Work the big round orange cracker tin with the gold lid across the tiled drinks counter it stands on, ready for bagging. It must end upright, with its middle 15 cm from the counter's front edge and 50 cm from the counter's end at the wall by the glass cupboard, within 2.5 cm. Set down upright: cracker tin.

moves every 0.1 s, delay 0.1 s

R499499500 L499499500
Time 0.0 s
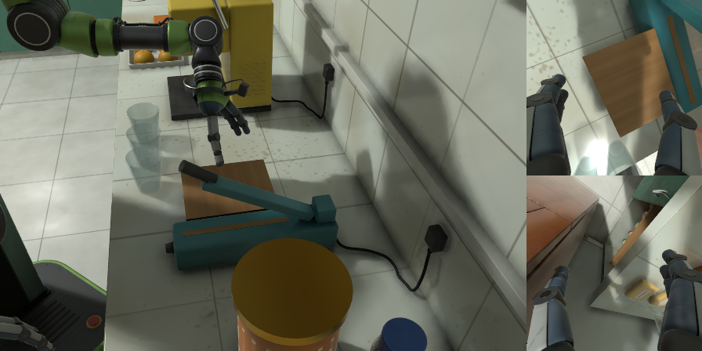C540 R407659327519598489564496576126t500425646i512574647m488574647e329596382 L480660464533592478471488405126t500575645i512426647m488426647e381599488

Lt500502499i500498499m500498499
Lt500510495i500490495m500490495
Lt500520488i500480489m500480489
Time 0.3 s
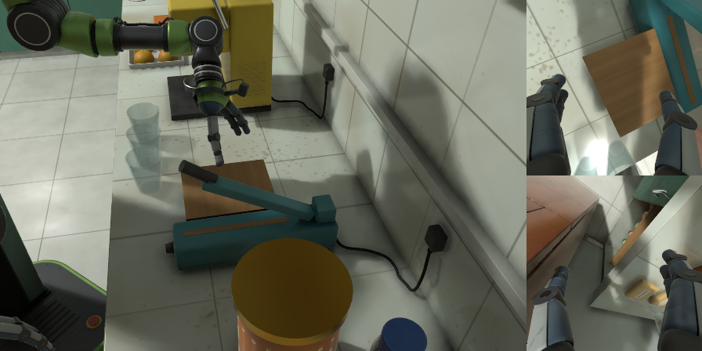C540 R407659327519598489564496576126t500425646i512574647m488574647e329596382 L480660464533592478471488405126t500576645i512425646m488425646e381599488

Lt500524483i500475484m500475484
Lt500519486i500480486m500480486
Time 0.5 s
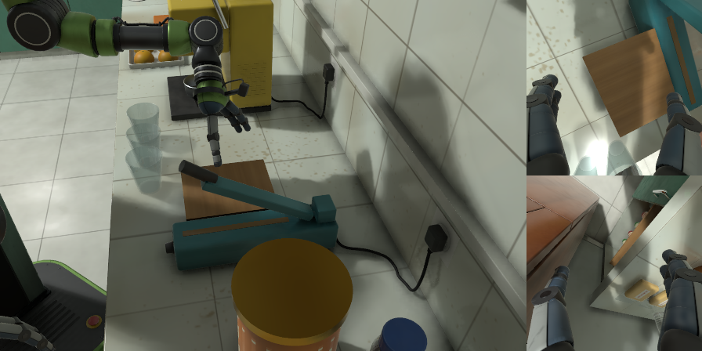C540 R407659327519598489564496576126t500425646i512574647m488574647e329596382 L480660464533592478471488405126t500588639i512413640m488413640e381599488

Lt500511491
hold
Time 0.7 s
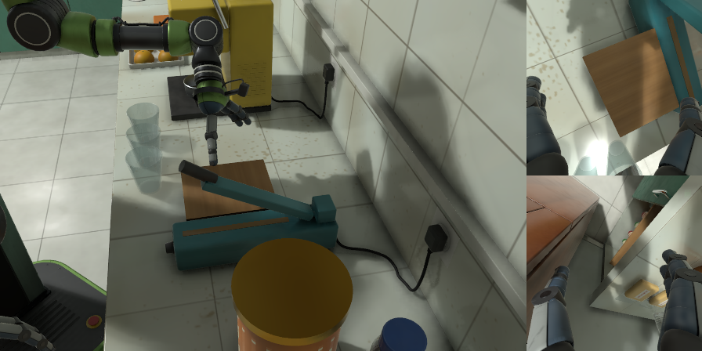C540 R407659327519598489564496576126t500425646i512574647m488574647e329596382 L480660464533592478471488405126t500600629i512401631m488401631e381599488

hold
L499497500t500499500i500500499m500500499
R499500501499500499500 L499486498500499498500t500490507i500510506m500510506
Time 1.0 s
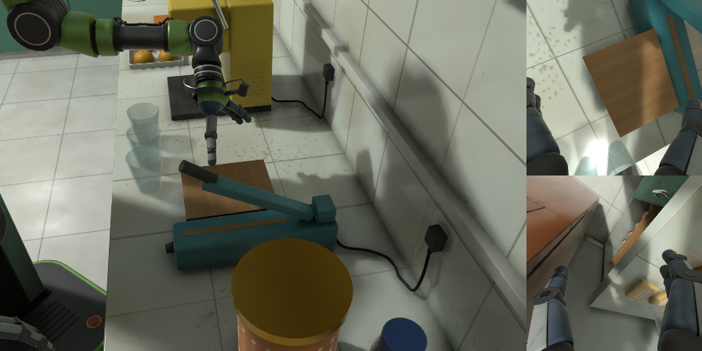C540 R407659327519598489564496576126t500425646i512574647m488574647e329596382 L480660464533592478471488405126t500603627i512398629m488398629e381599488

R500500501499500497500 L500473495500499497500t500487509i500513508m500513508
R500500502498500496500 L502459486501498495500t500487509i500513508m500513508
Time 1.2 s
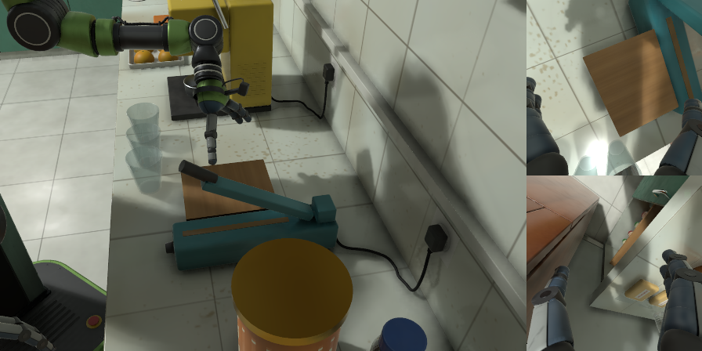C540 R407659327519598489565496576126t500425646i512574647m488574647e329596382 L480658464533592478472488405126t500600629i512401631m488401631e381599488

R501500502498500495500 L504451476501497495500t500499500i500501500m500501500
R501500502497500495500 L507452464501497494500t500491505i500508504m500508504
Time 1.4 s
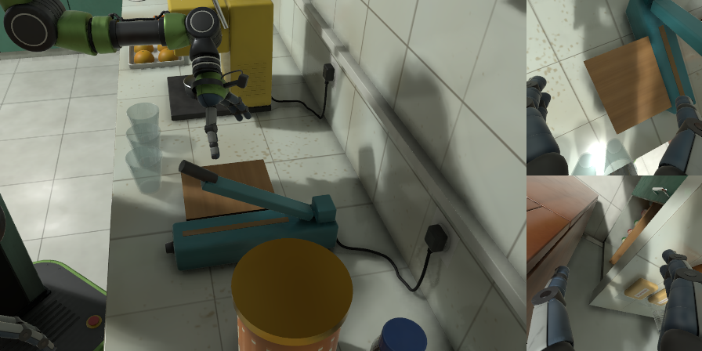C540 R407659327521597488564495576126t500425646i512574647m488574647e328596383 L481652463536591479472489405126t500591635i512409636m488409636e379599487

R501500502497500495500 L510456455500497494500t500499501i500501501m500501501
R502500502497500495500 L512463449500497494500t500489506i500508505m500508505
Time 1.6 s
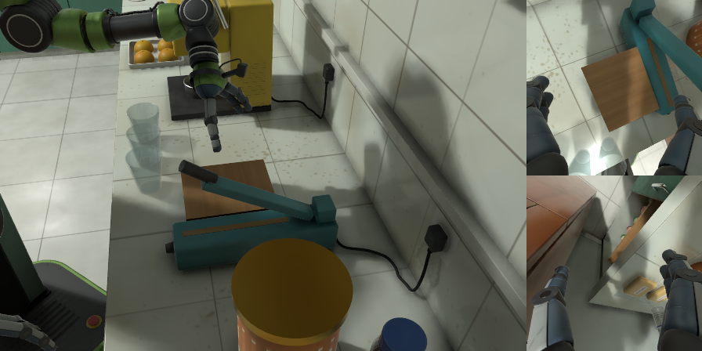C540 R407660327524596486564495576126t500425646i512574647m488574647e327597384 L482643457539590481474491404126t500590635i512410636m488410636e378599486

R502499502497500495500 L513468445500497493500t500483507i500512506m500512506
R502500503496500495500 L513474442500497493500t500499501i500501501m500501501
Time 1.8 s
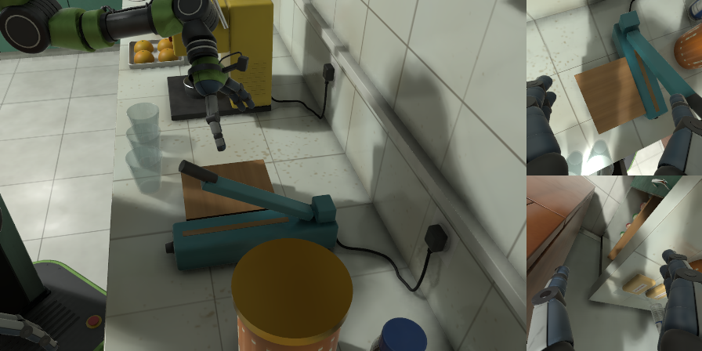C540 R408660327527595485564494576126t500425646i512574647m488574647e326597384 L484637448543589482476492403126t500586638i512414638m488414638e379599485

R501500503496500495500 L514478440500497493500t500498502i500504503m500504503
R501499503496500495500 L514481439500497494500t500509496i500495498m500495498
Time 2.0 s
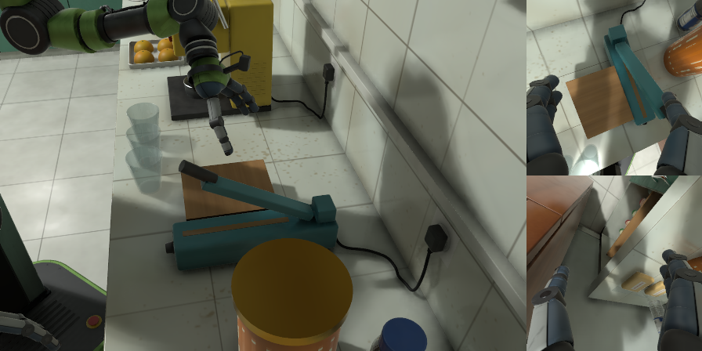C540 R409660328529594483564494577126t500425646i512574647m488574647e324597385 L487632439547587483477493403126t500576643i512420642m488420642e381599483

R502499502497500495500 L514484439500497494500t500505498
R502500502497500495500 L514487438500497493500
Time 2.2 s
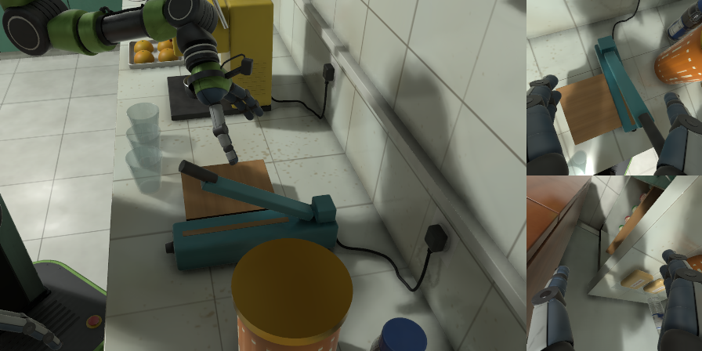C540 R409660328532593480564494577126t500425646i512574647m488574647e323598386 L490629428550585485479495402126t500581641i512418642m488418642e384598480

R502500503497500495500 L514489438500497493500
R502500503497500495500 L515490438500497493500
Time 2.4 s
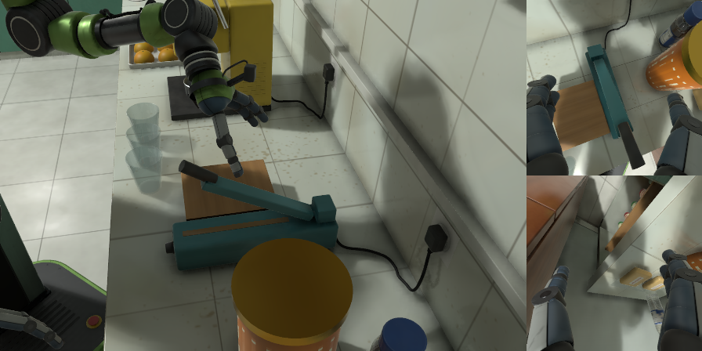C540 R410660328535591479564494577126t500425646i512574647m488574647e322598387 L492626417553584486481496402126t500585639i512416640m488416640e388597476

R502499503497500494500 L515491438500497493500
R501500502497500494500 L515493437500497493500
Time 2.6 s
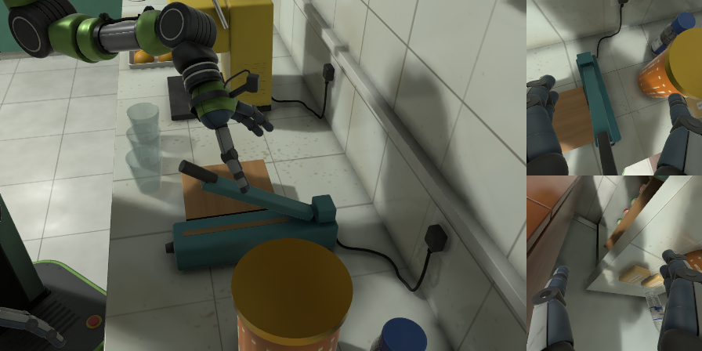C540 R410660329537590477564493577126t500425646i512574647m488574647e321598387 L495625406557581487483497402126t500586639i512416640m488416640e391595472

R501500502497500495500 L514494437500497493500
R502499503497500495500 L514495437500497494500
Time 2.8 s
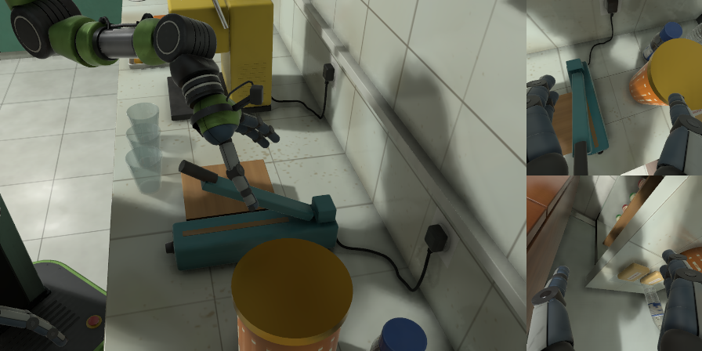C540 R411660329540588475563492577126t500425646i512574647m488574647e319599388 L498624395560579489485498401126t500586639i512416640m488416640e395592466

R502499503496500495500 L515496438500497494500
R502500503496500495500 L515497438500497494500
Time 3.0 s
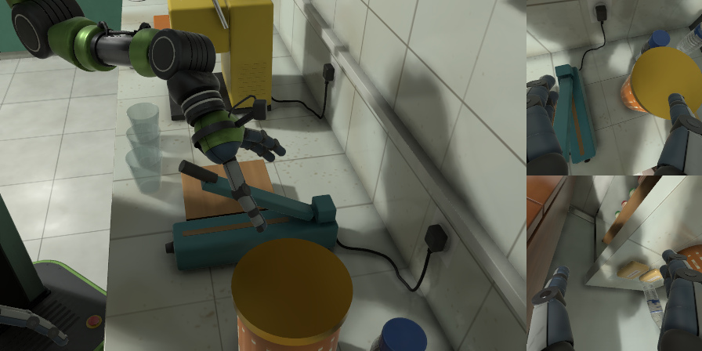C540 R411660329543587474563492577126t500425646i512574647m488574647e318599388 L501623384563577490486498401126t500586639i512416640m488416640e399589460

R502500503497500495500 L515498439500498493500
R502500503497500495500 L514498443500498494500
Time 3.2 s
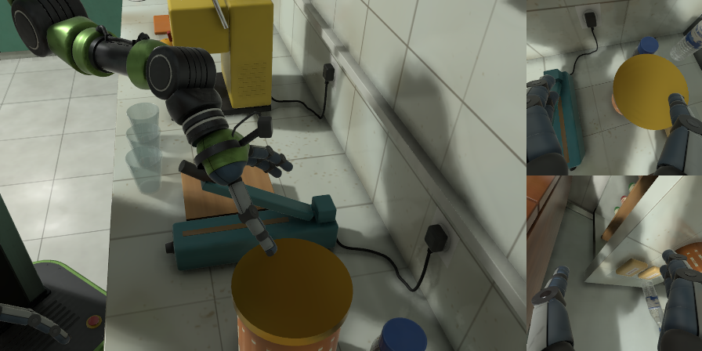C540 R412660330545585472563492577126t500425646i512574647m488574647e317599389 L504622373566575492488499401126t500586639i512416640m488416640e403584452

R502499503497500494500 L512499450500498494500
R502499503497500495500 L509499461500498496500
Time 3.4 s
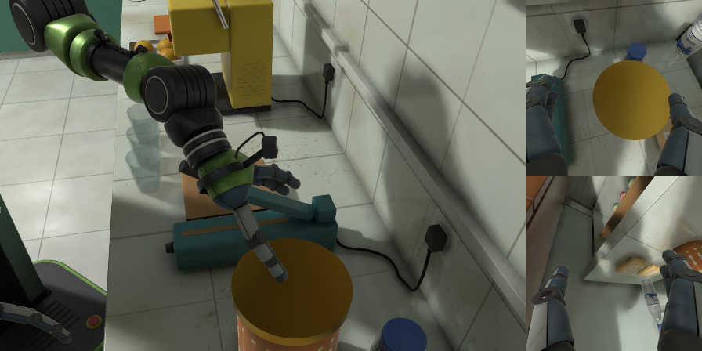C540 R413660330548583470563492577126t500425646i512574647m488574647e316599390 L507622363569572493490500401126t500586639i512416640m488416640e407578445

R502499503497499495500 L506499472500499497500
R501500503497499496500 L503499484500499498500
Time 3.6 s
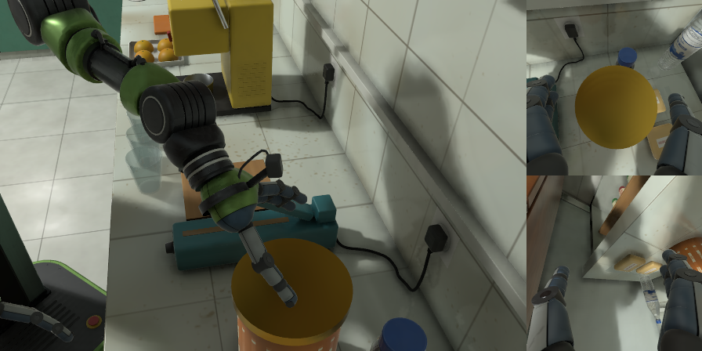C540 R413660330550581469562491578126t500425646i512574647m488574647e315599390 L508622354571570494491500400126t500586639i512416640m488416640e411572438

R501500503497500496500 L501499493
hold
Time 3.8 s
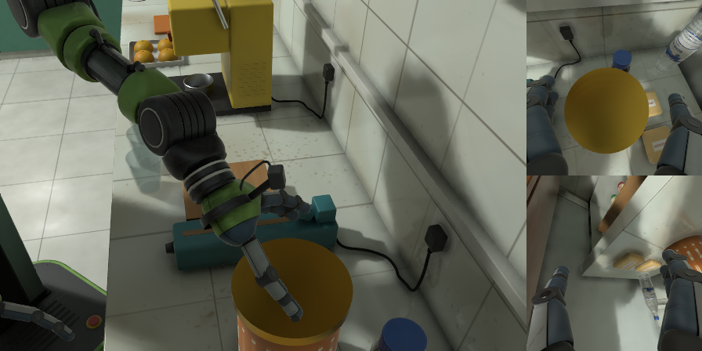C540 R414660331553579468562491578126t500425646i512574647m488574647e314600391 L509622351572569494492500400126t500586639i512416640m488416640e412567434

hold
hold
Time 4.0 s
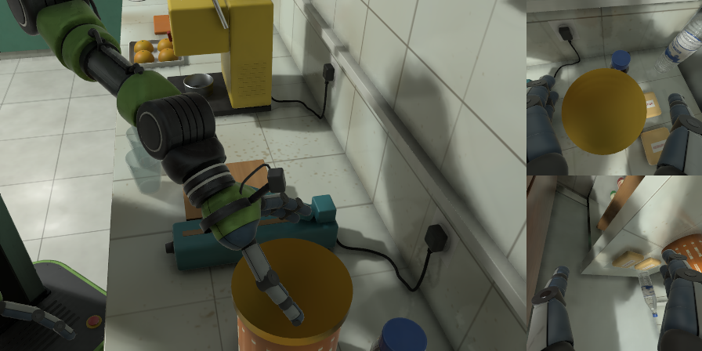C540 R414660331554577466562491578126t500425646i512574647m488574647e314600391 L510622350572569495492501400126t500586639i512416640m488416640e413566433

hold
hold
hold
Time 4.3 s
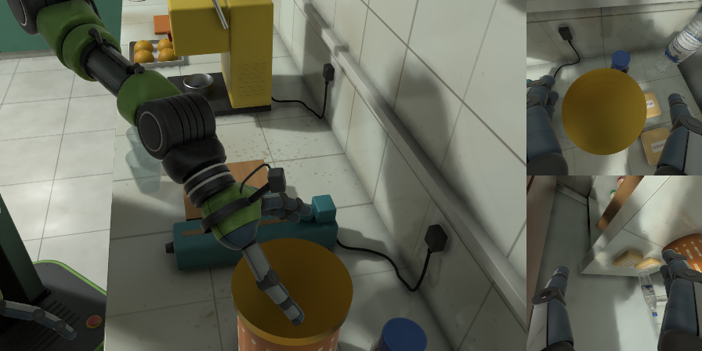C540 R414660331554577466562491578126t500425646i512574647m488574647e314600391 L510622350572569495492500400126t500586639i512416640m488416640e413566433

R499498501 L498497502
hold
hold
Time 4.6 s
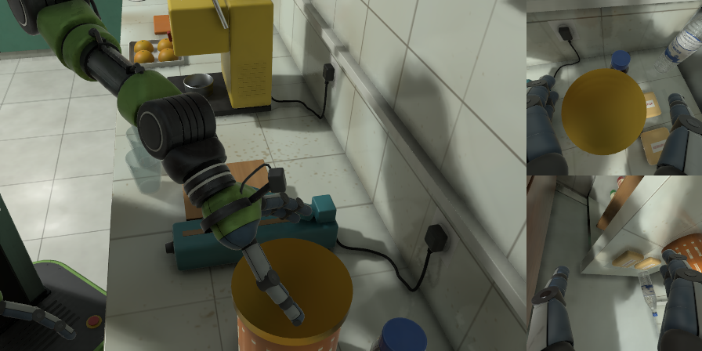C540 R414660331554577466562491578126t500425646i512574647m488574647e314600391 L510622350572569494492500400126t500586639i512416640m488416640e413566433

hold
hold
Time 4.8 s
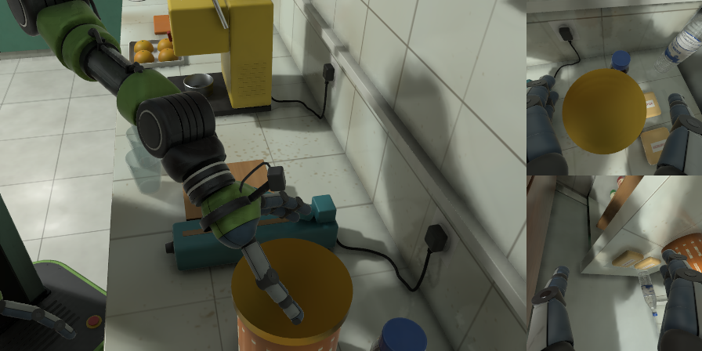C540 R414659331554577466562491578126t500425646i512574647m488574647e313600391 L509622350572569495492500400126t500586639i512416640m488416640e413567434

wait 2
Re501505500 L499498502e501505500
Re500509500 Le500510501
R499498501e500513500 Le500514501
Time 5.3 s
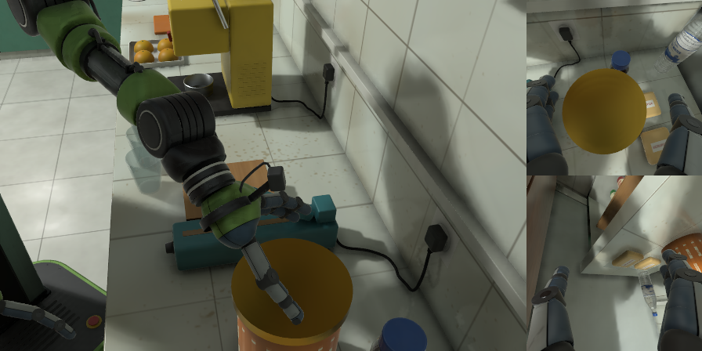C540 R414659331554577466562491578126t500425646i512574647m488574647e313600391 L509622350572569494492500400126t500586639i512416640m488416640e413567434

Re500514500 L499498501e500515501
Re500517500 Le500517500
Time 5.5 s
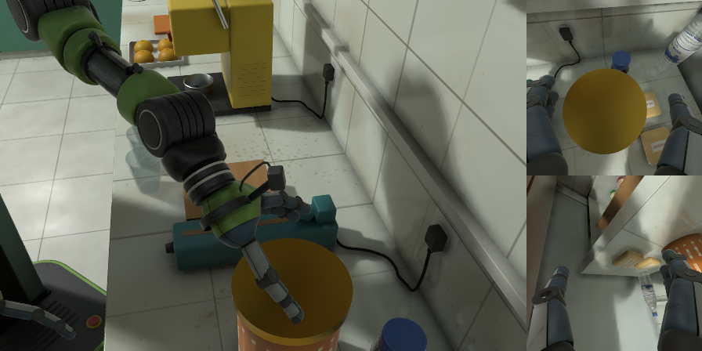C540 R414659331554577466562491578126t500425646i512574647m488574647e313602391 L509622350572569494492500400126t500586639i512416640m488416640e412570434

Re500519500 Le500519500
Re500521500 Le500521500
